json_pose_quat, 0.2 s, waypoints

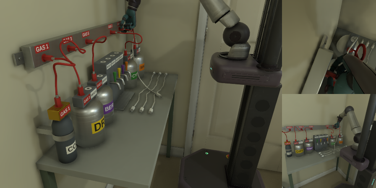R 682 -150 335, 36 71 -60, -1 -64 -77, 0, tips 16 40 103, 18 64 107, 6 45 63, -10 43 56, -22 42 51. Base. Camera 251 1084 508, 22 -88 -41, -97 -24 0
{"arm": {"position": [0.682, -0.150, 0.335], "rotation": [0.414, -0.892, 0.081, -0.164], "gripper": 0.000, "thumb": [0.016, 0.040, 0.103], "index": [0.018, 0.064, 0.107], "middle": [0.006, 0.045, 0.063], "ring": [-0.010, 0.043, 0.056], "little": [-0.022, 0.042, 0.051]}, "base": [0.000, 0.000, 0.000]}

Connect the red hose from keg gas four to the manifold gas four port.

{"arm": {"position": [0.679, -0.151, 0.332], "rotation": [0.415, -0.892, 0.077, -0.163], "thumb": [0.021, 0.062, 0.087], "index": [0.023, 0.038, 0.090], "little": [-0.022, 0.042, 0.052]}, "base": [0.000, 0.001, 0.000]}
